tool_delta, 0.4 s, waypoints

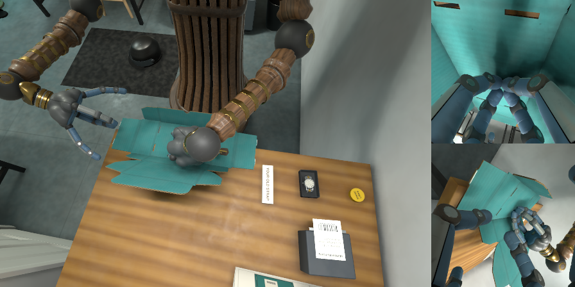R -384 641 350, 80 58 -13, 54 -80 -25, 32, tips 0 -37 179, 124 0 171, 0 15 179, -123 0 171. L -147 708 286, -36 87 33, 54 48 -69, 5, tips 0 10 177, 14 -1 179, 0 -14 179, -14 0 179. Base. Camera 1531, -3 92 39, 100 4 0

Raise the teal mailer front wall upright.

R494508542500500500501t500500500i516500489m500501500r483500489 L501504513481492506535t500536513i503507501m500500500r501501499 B500500500
